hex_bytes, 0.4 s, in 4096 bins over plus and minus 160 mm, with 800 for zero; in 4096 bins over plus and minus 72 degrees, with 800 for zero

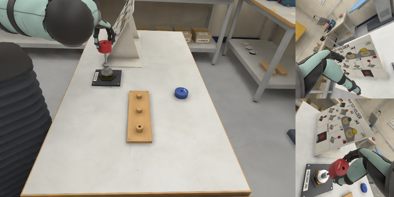R -153 360 761, 1 100 0, 64 0 77, 48, tips 13 8 105, 20 68 105, 5 68 105. L -222 193 909, 0 100 0, -74 0 -67, 81, tips 13 10 103, 18 -89 104, 3 -90 105. Base. Camera 525, 3 64 77, 100 -5 0

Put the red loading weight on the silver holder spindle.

80180B8327FE7F980096D7F37F380C8008008008008008008017FC802800800800000800800800800800800800800800800800800
